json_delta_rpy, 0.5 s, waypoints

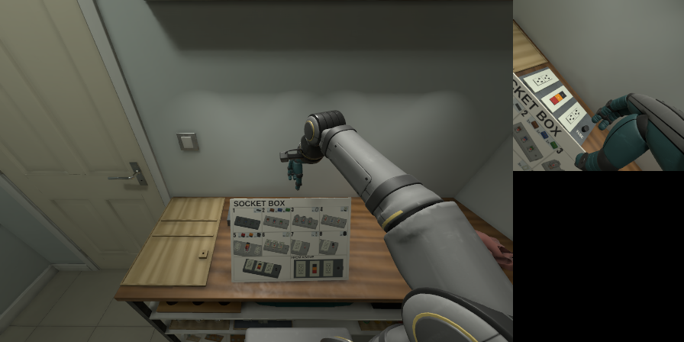R 443 38 353, -12 0 -99, 99 6 -12, 44, tips 12 11 104, 20 68 105, 5 68 105. Base. Camera 27 158 677, 82 0 -57, 0 -100 0

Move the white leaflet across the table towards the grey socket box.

{"arm": {"position": {"x": -8.4, "y": 0.4, "z": 4.7}, "rotation": {"roll": -0.1, "pitch": -0.6, "yaw": 0.0}, "thumb": {"thumb_x": 0.1, "thumb_y": 0.0, "thumb_z": 0.0}, "index": {"index_x": 0.0, "index_y": -0.1, "index_z": 0.0}, "middle": {"middle_x": -0.4, "middle_y": 0.6, "middle_z": -1.2}}, "base": {"forward": 0.0, "left": -0.2, "turn_left": 0.0}}
